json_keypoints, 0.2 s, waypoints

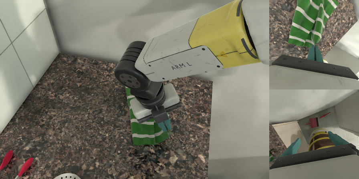R 508 70 1123, 0 0 -100, 0 -100 0, 110. L 330 518 975, 19 -27 -95, 57 -76 32, 3. Camera -31 473 1537, 61 24 -76, 37 -93 1
{"right": {"points": [508.0, 70.3, 1243.0, 507.9, 135.2, 1122.9, 507.8, 5.2, 1123.0]}, "left": {"points": [307.5, 550.2, 1088.1, 336.2, 509.6, 978.3, 323.3, 526.7, 971.0]}}

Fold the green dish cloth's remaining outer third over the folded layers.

{"right": {"points": [507.9, 70.5, 1243.0, 507.8, 135.3, 1122.9, 507.7, 5.3, 1123.1]}, "left": {"points": [283.8, 585.0, 1074.4, 319.8, 530.9, 972.7, 306.6, 549.5, 961.3]}}
